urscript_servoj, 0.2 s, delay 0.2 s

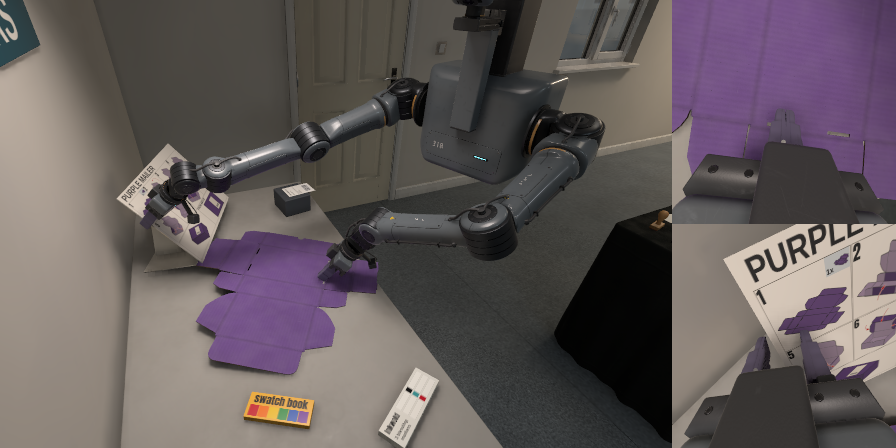R joints 68 18 -24 21 13 -59 44, 784 -545 194, 38 -59 -72, -83 -55 1, 42. L joints 71 2 -109 87 -33 -33 106, 447 -178 19, 37 -46 -81, -79 -61 -1, 0. Torso joints 409. Base. Camera 1001 453 760, -58 -60 -55, -73 68 2
servoj([1.1921, 0.3147, -0.4267, 0.3621, 0.2277, -1.0361, 0.7613]) # right
rq_move(142) # right
servoj([1.2413, 0.0402, -1.9036, 1.5147, -0.5702, -0.5833, 1.8459]) # left
rq_move(255) # left
set_torso([0.409])
set_base([0.000, 0.000, 0.0000])

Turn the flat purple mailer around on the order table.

servoj([1.1700, 0.3236, -0.4094, 0.3968, 0.2300, -1.0451, 0.7491]) # right
servoj([1.2300, 0.0334, -1.9114, 1.4999, -0.5867, -0.5736, 1.8486]) # left
rq_move(241) # left
set_torso([0.408])
set_base([0.000, 0.000, -0.0003])
